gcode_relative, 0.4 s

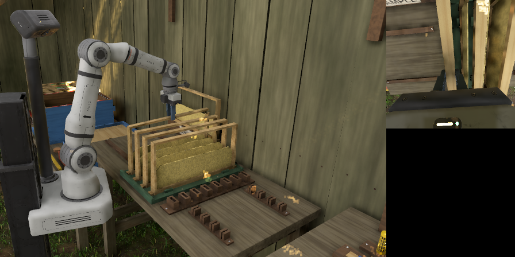R 490 178 260, 4 2 -100, 28 -96 0, 22. Base. Camera 65 -1247 748, 33 88 -34, 94 -34 3

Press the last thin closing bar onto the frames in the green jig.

G91 G1 X1.6 Y0.5 Z-9.7 A-0.6 B1.7 C0.0 S0.0
